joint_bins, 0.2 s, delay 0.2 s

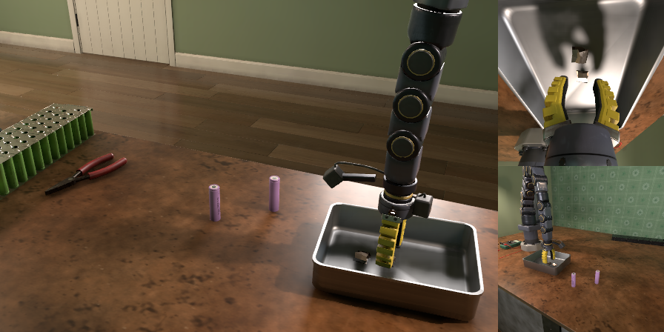R joints 23 16 2 31 -25 2 2, 302 -134 39, 0 -1 -100, -5 -100 1, 40. Camera 237 513 486, 37 -81 -45, -91 -42 0

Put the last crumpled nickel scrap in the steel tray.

126 120 133 128 127 137 124 110
